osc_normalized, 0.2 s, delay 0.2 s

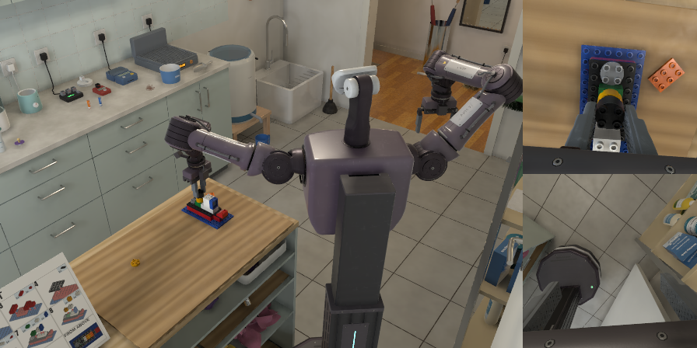R 422 -380 335, 0 0 -100, 0 -100 0, 110. L 409 502 103, -1 0 -100, 76 -65 0, 30. Base. Camera -1191 321 1270, 82 -3 -56, -5 -100 -2

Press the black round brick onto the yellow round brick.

[0.000, 0.000, 0.000, 0.000, 0.000, 0.000, -1.00, -0.007, -0.003, -0.006, 0.000, 0.000, 0.000, 1.00, 0.000, 0.000, 0.000]
